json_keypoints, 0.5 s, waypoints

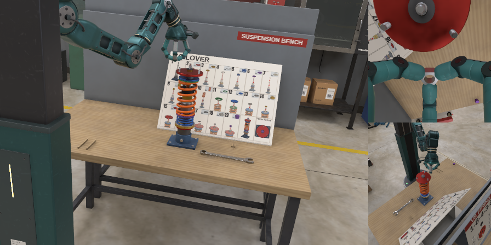R 581 -264 369, -1 -3 -100, -64 77 -1, 14, tips 0 -16 135, 14 8 135, -13 8 135. Base. Camera -887 -551 692, 92 14 -37, 18 -98 9
{"arm": {"points": [582.4, -261.0, 488.8, 592.3, -277.4, 369.1, 570.3, -251.1, 368.6], "thumb": [0.0, -15.6, 135.3], "index": [13.5, 7.8, 135.3], "middle": [-13.2, 7.6, 135.5]}, "base": [0.0, 0.0, 0.000]}

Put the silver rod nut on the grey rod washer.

{"arm": {"points": [564.6, -334.9, 502.8, 568.4, -344.1, 382.8, 559.5, -325.2, 382.9], "thumb": [0.0, -11.0, 132.2], "index": [6.3, 3.3, 130.2], "middle": [-5.8, 2.9, 129.6]}}
